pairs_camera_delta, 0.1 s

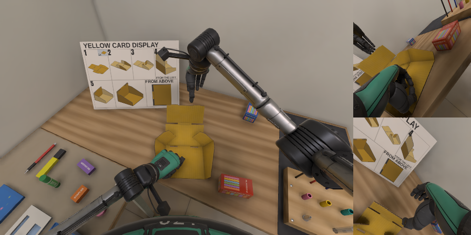R 54 -91 587, 1 78 62, 1 -62 78, 63, tips 15 8 124, 21 85 125, 4 85 125, -12 86 122, -27 88 109. L -3 192 582, 19 45 87, -67 71 -22, 0, tips 17 -39 106, 19 -56 108, 7 -43 74, -9 -40 66, -22 -39 60. Base. Head 0 49. Camera 575, 0 -63 -78

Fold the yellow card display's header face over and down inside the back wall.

R: position x=+7 y=-1 z=+39 rotation rx=-7.5 ry=+0.3 rz=+0.4 thumb thumb_x=+0 thumb_y=+1 thumb_z=+0 middle middle_x=+0 middle_y=+0 middle_z=+0 ring ring_x=+0 ring_y=+0 ring_z=+0 little little_x=+0 little_y=+0 little_z=+0 | L: position x=-2 y=+7 z=+10 rotation rx=+0.3 ry=+0.2 rz=-0.2 grip=+1 thumb thumb_x=-1 thumb_y=+6 thumb_z=+3 index index_x=+0 index_y=+1 index_z=-1 middle middle_x=+0 middle_y=-1 middle_z=+0 ring ring_x=+0 ring_y=+0 ring_z=-1 little little_x=+0 little_y=+0 little_z=+0 | base forward=+0 left=+0 turn_left=+0.0 | head pan=+0.0 tilt=-0.1
